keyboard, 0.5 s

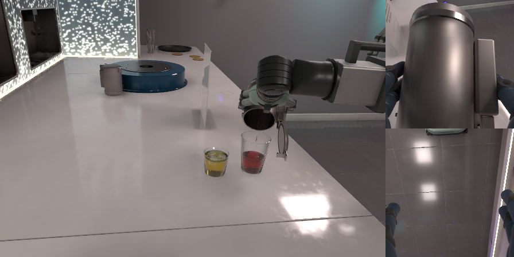R 715 123 1019, 0 100 0, -99 0 -14, 126, tips 0 -75 146, 12 74 147, -12 74 147. L 211 242 721, 22 52 83, 97 -1 -25, 102, tips 0 59 146, 12 -60 147, -12 -60 147. Camera 427, 2 40 91, 100 -5 0

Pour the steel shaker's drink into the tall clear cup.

L> x15
